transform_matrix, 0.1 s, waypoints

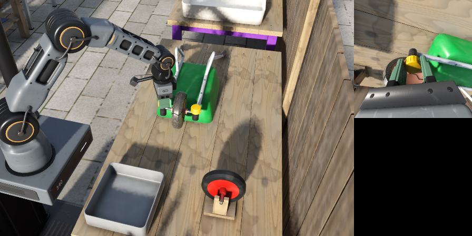R 405 347 161, 0 0 -100, -48 88 0, 34. Camera 722 -634 1026, -19 71 -68, 96 27 1
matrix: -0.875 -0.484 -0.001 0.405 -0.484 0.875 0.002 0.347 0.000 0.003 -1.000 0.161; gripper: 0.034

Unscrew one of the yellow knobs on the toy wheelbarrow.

matrix: -0.373 -0.928 -0.002 0.405 -0.928 0.373 0.001 0.347 0.000 0.003 -1.000 0.161; gripper: 0.024
